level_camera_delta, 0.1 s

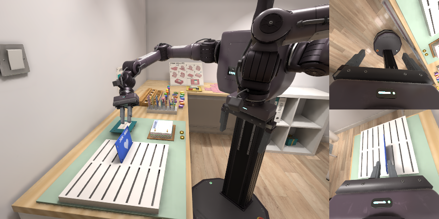R -163 317 669, 9 69 -72, -96 24 11, 20. L 227 244 422, 6 98 17, -61 -10 78, 110. Base. Camera 465, 1 36 93, 100 -3 0

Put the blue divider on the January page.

R496499493500500505500 L500500500500500500500 B500500500
